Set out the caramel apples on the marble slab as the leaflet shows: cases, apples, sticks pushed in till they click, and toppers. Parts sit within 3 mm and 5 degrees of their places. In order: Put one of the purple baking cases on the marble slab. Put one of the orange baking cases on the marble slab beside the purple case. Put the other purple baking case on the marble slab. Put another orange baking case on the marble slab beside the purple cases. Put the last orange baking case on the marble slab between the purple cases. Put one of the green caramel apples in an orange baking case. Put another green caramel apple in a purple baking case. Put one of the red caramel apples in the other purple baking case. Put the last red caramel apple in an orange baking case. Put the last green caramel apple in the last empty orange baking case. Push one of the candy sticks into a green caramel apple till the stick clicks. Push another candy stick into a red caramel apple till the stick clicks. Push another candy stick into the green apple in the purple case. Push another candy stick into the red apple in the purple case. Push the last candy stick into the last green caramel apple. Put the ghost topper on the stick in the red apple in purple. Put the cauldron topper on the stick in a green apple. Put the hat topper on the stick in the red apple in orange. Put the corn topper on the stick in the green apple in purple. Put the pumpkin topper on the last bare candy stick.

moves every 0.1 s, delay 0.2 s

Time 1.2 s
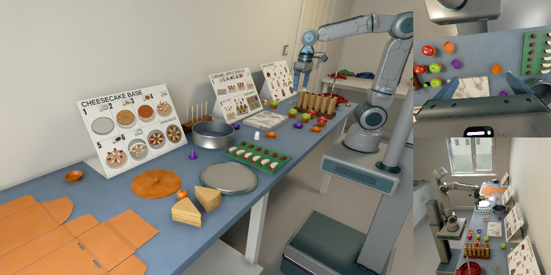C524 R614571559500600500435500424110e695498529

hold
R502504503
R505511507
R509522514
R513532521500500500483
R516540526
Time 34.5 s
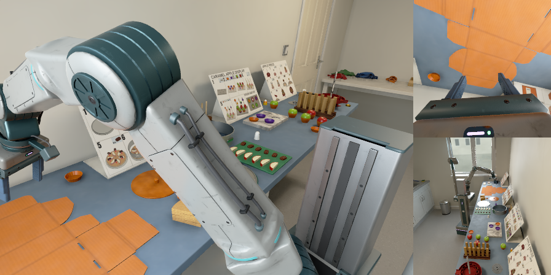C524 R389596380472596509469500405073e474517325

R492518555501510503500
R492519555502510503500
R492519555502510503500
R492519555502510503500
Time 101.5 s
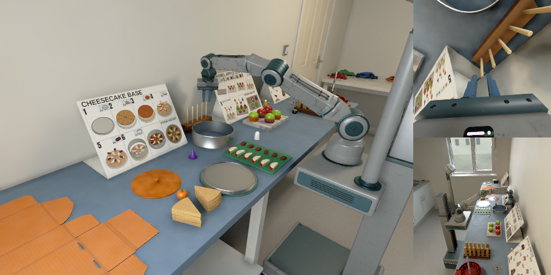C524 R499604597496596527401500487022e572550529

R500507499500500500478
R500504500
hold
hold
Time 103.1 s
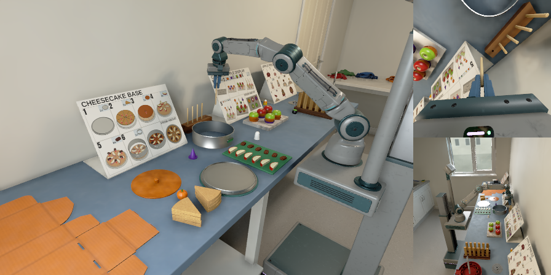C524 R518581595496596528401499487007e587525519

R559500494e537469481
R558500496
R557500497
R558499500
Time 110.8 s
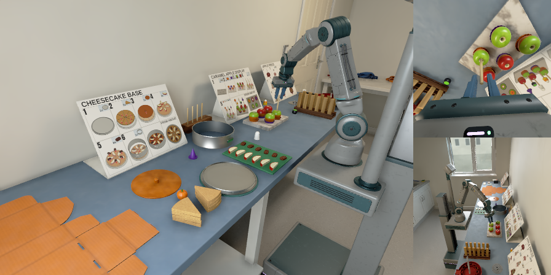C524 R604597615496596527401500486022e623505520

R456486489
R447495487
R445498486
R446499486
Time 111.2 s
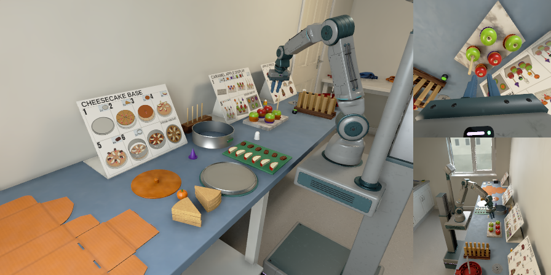C524 R591589611496596527401500487022e620505517

R446500486e472510494
R446501487
R446500486
R446500486
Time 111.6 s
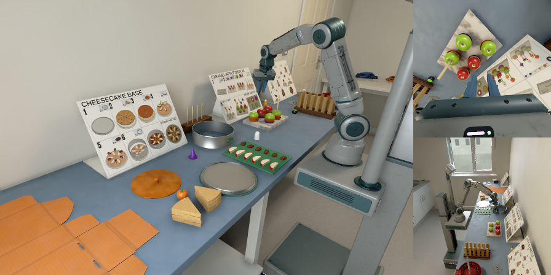C524 R570589605497596527401500487022e609509515

R446500486
R446501487
R446501487
R446500486
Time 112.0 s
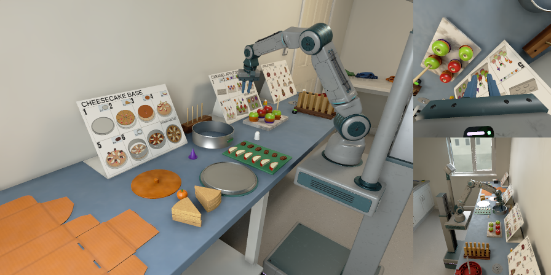C524 R548589599497596527401500487022e598515514

R446500486
R446501486
R446501487
R446502487
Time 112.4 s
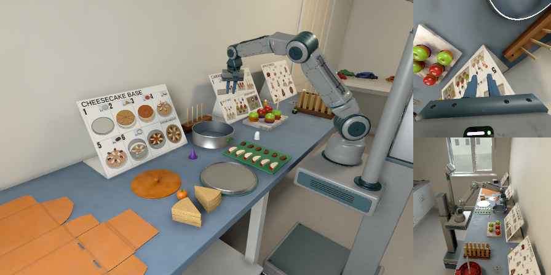C524 R527589593497596527401500487022e587525515

R447504487
R450508488
R457512489
R470515492
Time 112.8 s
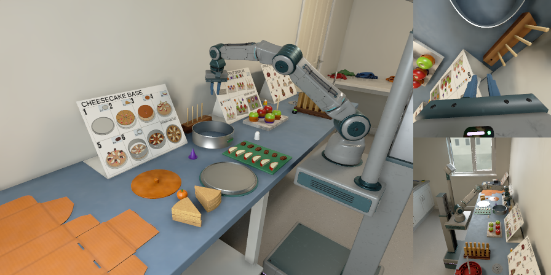C524 R505590588497596527401500487022e575539520

R482515495
R492511498
R497506500
R500502500
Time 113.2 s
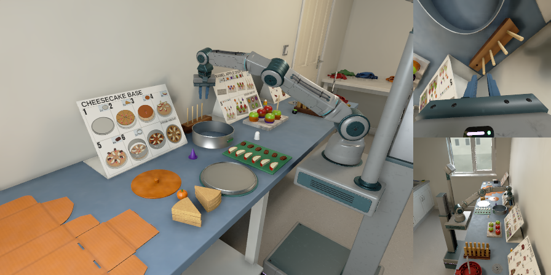C524 R494595585497596527401500487022e570549523

hold
R500500500
hold
hold
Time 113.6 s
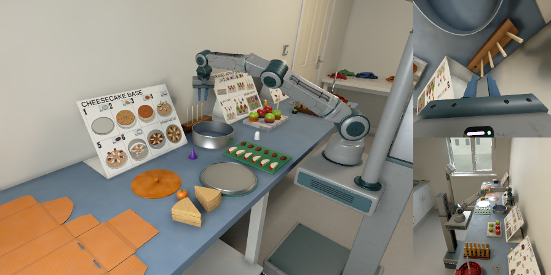C524 R494596585496596527401500487022e570549523

R500504506
R499509512
R499519513
R500526509
R500525503
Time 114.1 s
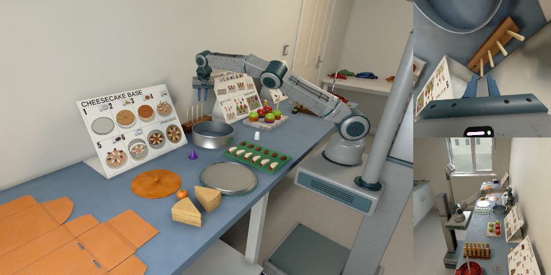C524 R494599588497596527401500487022e570552526

R500519501
R500512500
R500507500500500500478
R500503500
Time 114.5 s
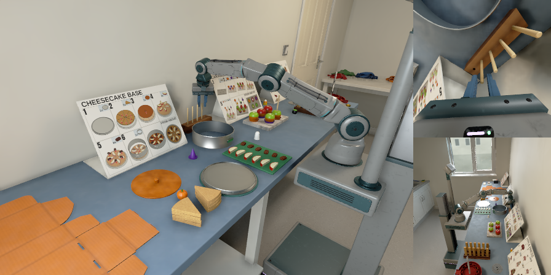C524 R493608589497596527401500487022e569553525

hold
hold
hold
hold
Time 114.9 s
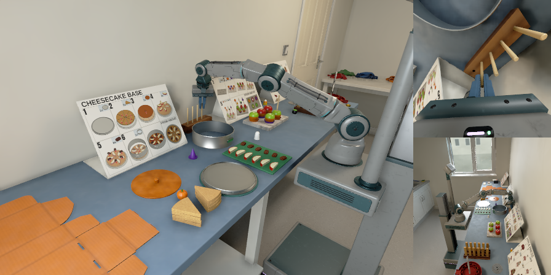C524 R493609589496596527401500487007e569553525

R501492500
R501482499
R503469498
R507462497
R513454498e508484498
R519451500
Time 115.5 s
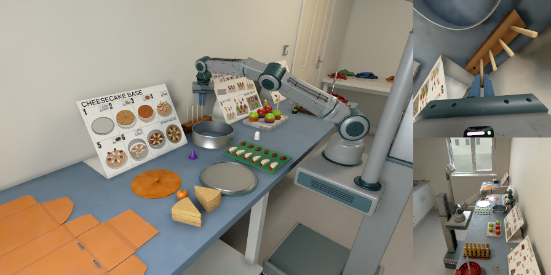C524 R494601589496596527401500487007e570550525

R531460505
R544473509
R554486510
R558494507
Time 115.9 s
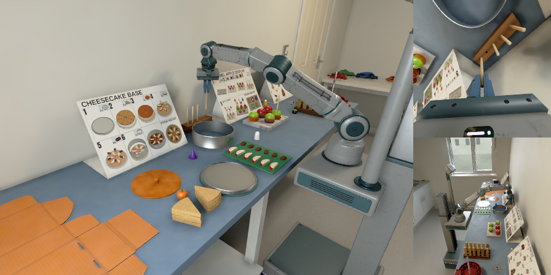C524 R504584590496596527401500487007e577537521

R560499506
R560500506
R560499509
R559499511
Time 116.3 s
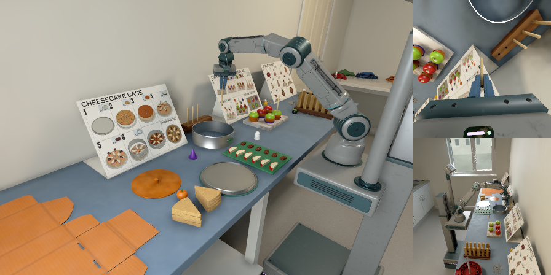C524 R527582593496596527401500487007e592520514

R558499513
R557500516
R556499519
R555499523e522489505
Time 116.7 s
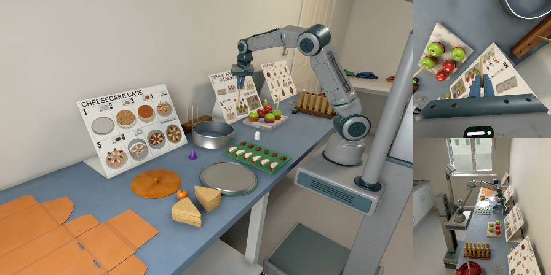C524 R550582598496596527401500486007e605511513

R553499526
R551500530
R549500535
R546500538
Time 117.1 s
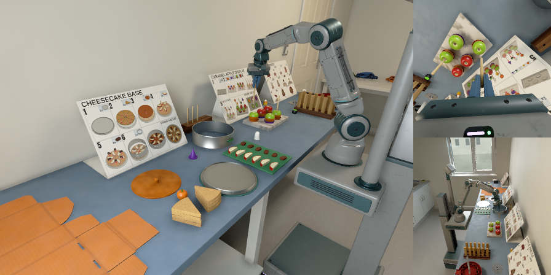C524 R571582607496596527401500486007e613507516

R543501537
R539503534
R530506526
R521508518
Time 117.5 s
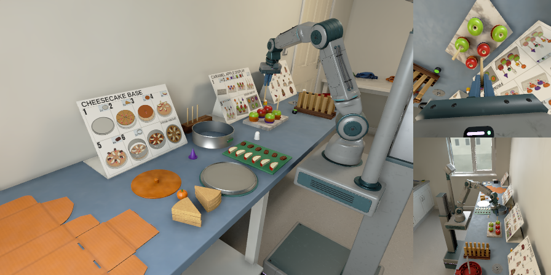C524 R589582622496596527401500487007e616509525

R510508509
R504506504
hold
hold
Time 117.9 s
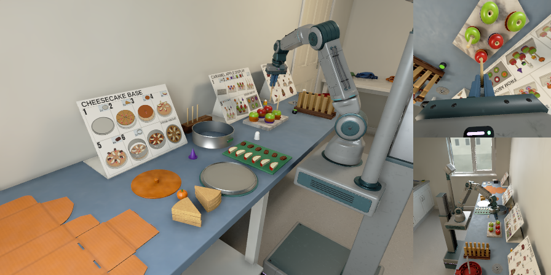C524 R597585629496596527401500487007e616510529

R500500499
hold
hold
R499504507
R499509514
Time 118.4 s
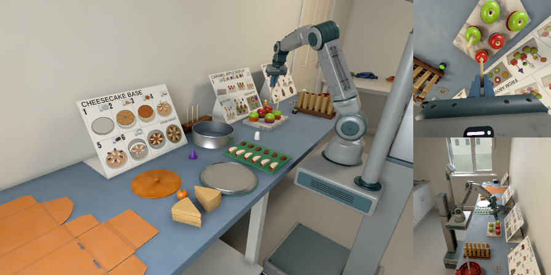C524 R597585629496596527401500487007e616510529

R498515517
R499518514
R499517507e491508509
R500514503
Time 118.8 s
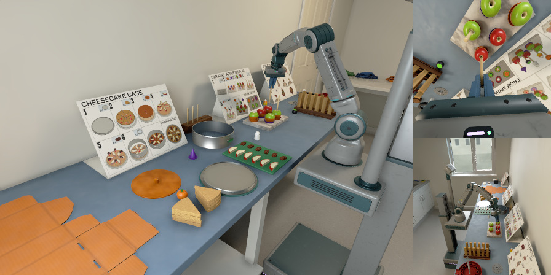C524 R596591634496596527401500487007e613514535

R500513500
R501513500
R501515500
R500516500
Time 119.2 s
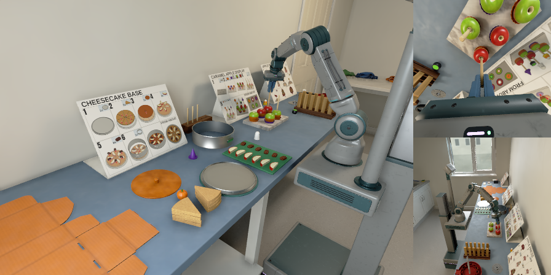C524 R596596635496596527401500487007e611515536

R500518500
R500516500
R500515500
hold
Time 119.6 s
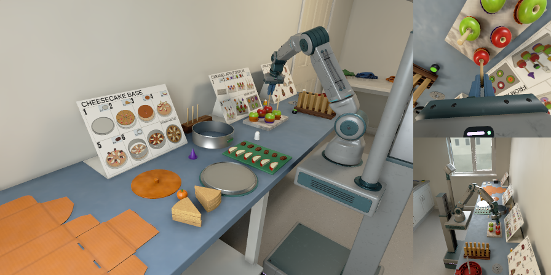C524 R596601635496596528401500486007e610516537

hold
R500501500
R499495500
R500494500
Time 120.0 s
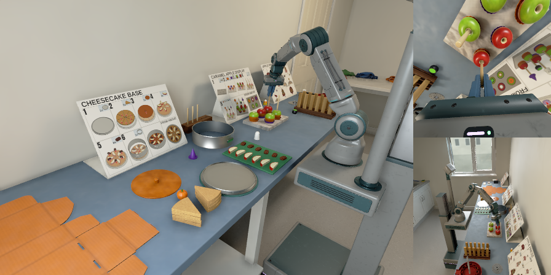C524 R596601635496596528401500487007e610516537

hold
hold
R500500500
hold
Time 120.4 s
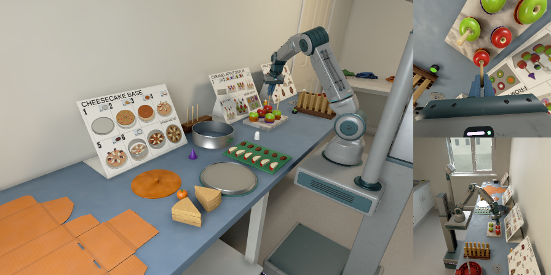C524 R596600635496596527401500487007e610516537

R500501500
R500502501
R500503501
R500503500
R500502500500500500515
hold
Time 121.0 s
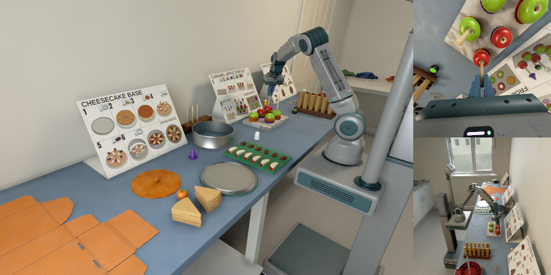C524 R596601636496596527401500487007e610516538

R500500500
hold
hold
hold
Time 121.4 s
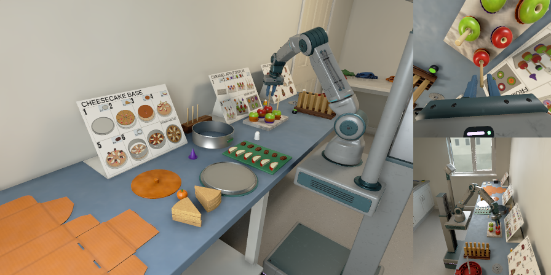C524 R596601635496596527401500487022e610516538

R500492500
R499483500
R494474498500497500500
R486472494500493500500
R471477486500488500500
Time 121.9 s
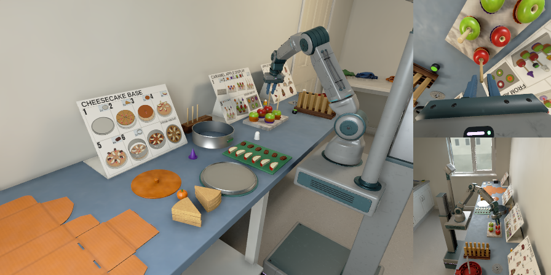C524 R595595635496596527401500485022e611515536

R458485479500484500500
R450494475500481500500
R448498475500481500500
R448500474499481500500e490502490
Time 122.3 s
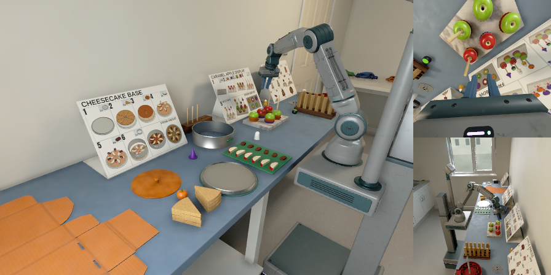C524 R581588628491596526406500466022e612512531

R448500474499481500500
R448500474500481500500
R449501474500481500500
R449501474500481500500
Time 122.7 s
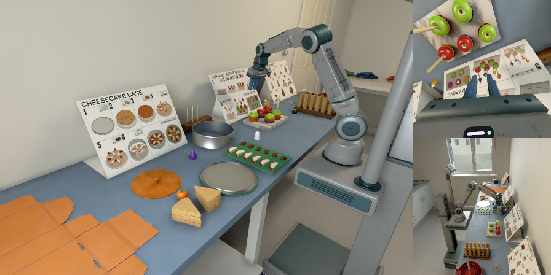C524 R560588617484596523418500442022e608513528

R448501474500481500500
R449500474500482501500
R449500474499482501500
R449500474499481500500
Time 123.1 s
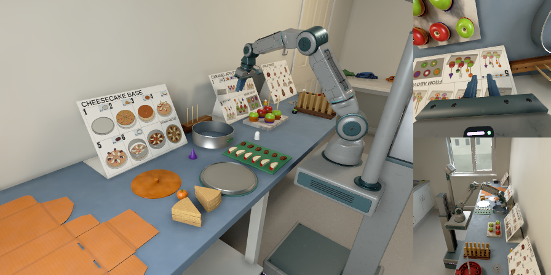C524 R540589606479596518436501423022e603516527

R449501474500481500500
R449501474500481500500e478516501
R449500473500481501500e476519502
R449502474500481501500
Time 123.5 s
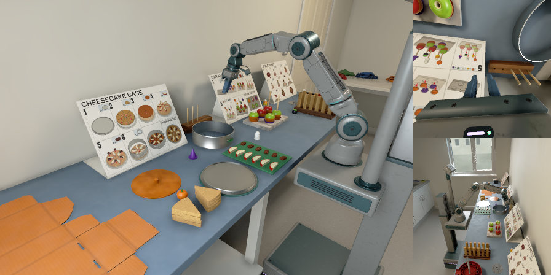C524 R520588595476596512458500409022e596521527

R450504474500481500500
R454508476500482500500
R459512479499484500500
R471515485499488501500
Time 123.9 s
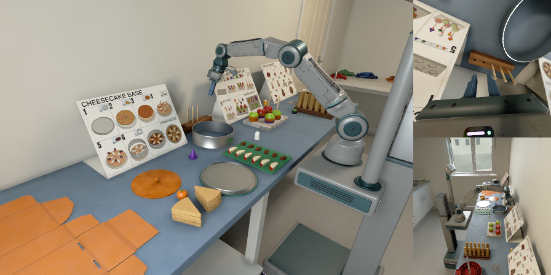C524 R500590585474596505483501401022e586531529

R483515491500492501500
R493512496
R498507498
hold
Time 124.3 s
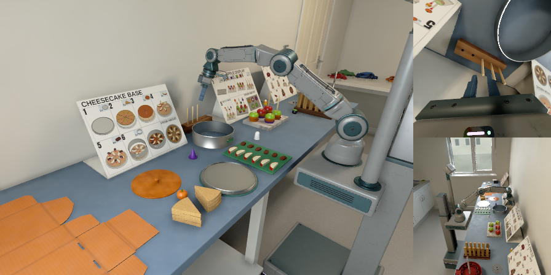C524 R491595580473596501496500400022e581538531

hold
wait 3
R501500501
hold
hold
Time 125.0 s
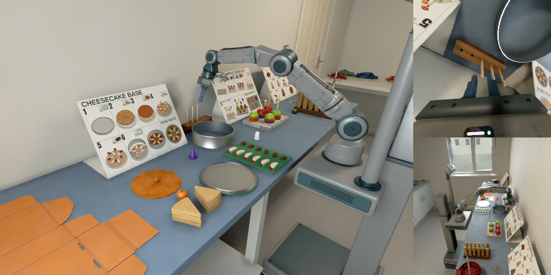C524 R491596580472596501496500400022e581538531

hold
R494503500
R488508501
R487519501
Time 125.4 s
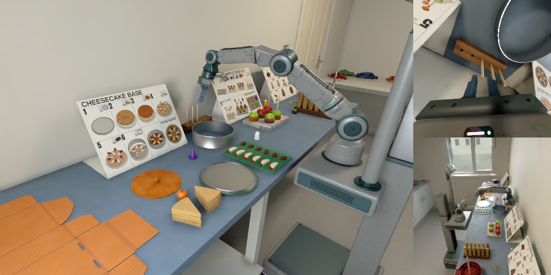C524 R491596580472596501496500400022e580539531

R492526501
R497525500
R499519500
R500512500
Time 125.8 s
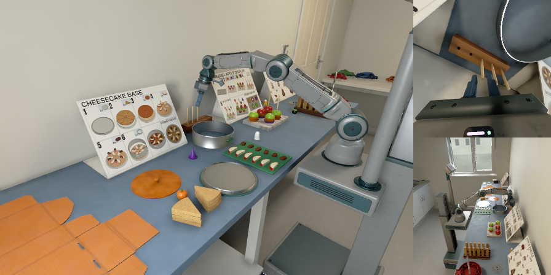C524 R487605581473596501496500400022e577544533

R500507500500500500478
R500503500
hold
hold
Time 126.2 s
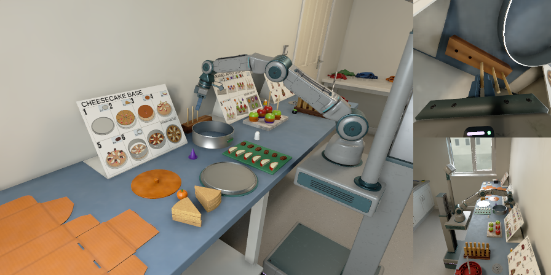C524 R487609580473596501496500400007e577545533

R500492500
R501482500
R503470501
R510466502
R527471505
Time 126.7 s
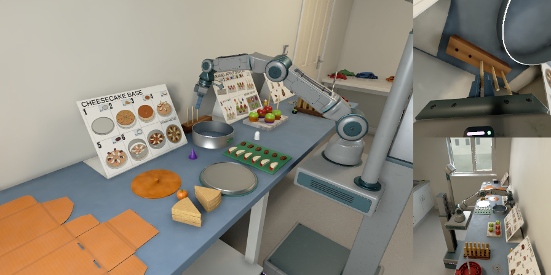C524 R487604580473596501496500400006e578543533

R544478506
R556484507e536454487
R558487508e536459488
R559490508
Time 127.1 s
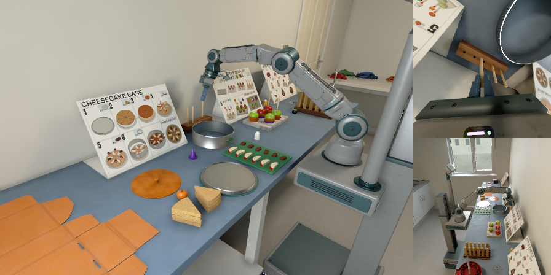C524 R499594582472596501496500400006e588529530

R559491509
R560491509
R559492508
R558492508
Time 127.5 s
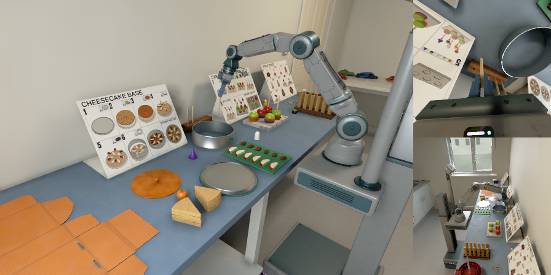C524 R523590586472596502496500400006e604515526

R559493508
R559493508
R559493508
R559493508
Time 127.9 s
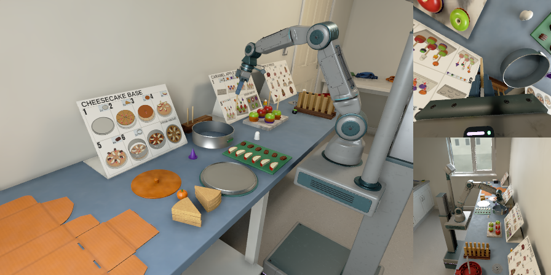C524 R547587590472596502496501400006e619507523

R559493508
R559493508
R558493508499500500500
R556495508
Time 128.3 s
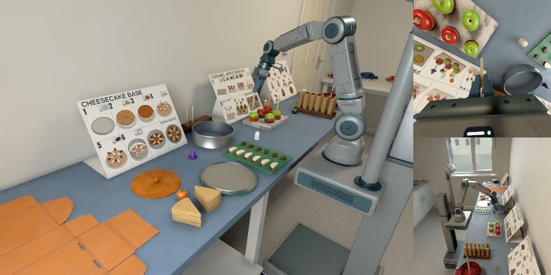C524 R570584593472596502496501400006e631502520

R552498507
R540502506
R528505504
R515506502
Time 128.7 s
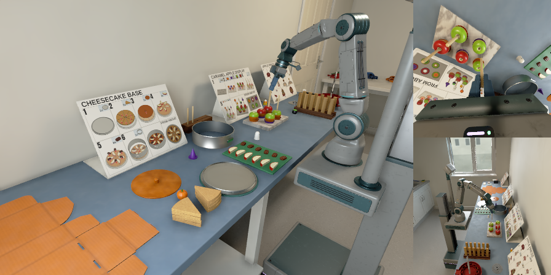C524 R592583596472596501496500400006e638500518

R506505501
R501503500
hold
hold
